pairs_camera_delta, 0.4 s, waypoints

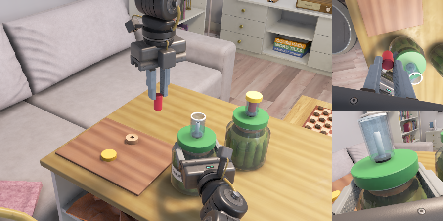R 74 86 919, -19 -53 83, 98 -8 17, 83. L -18 -42 851, -2 85 53, 86 -26 44, 19. Camera 1429, 2 -85 -53

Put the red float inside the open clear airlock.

R: position x=+1 y=+2 z=+1 rotation rx=-0.2 ry=+0.0 rz=+0.0 grip=-10 | L: position x=+79 y=-26 z=-19 grip=-4
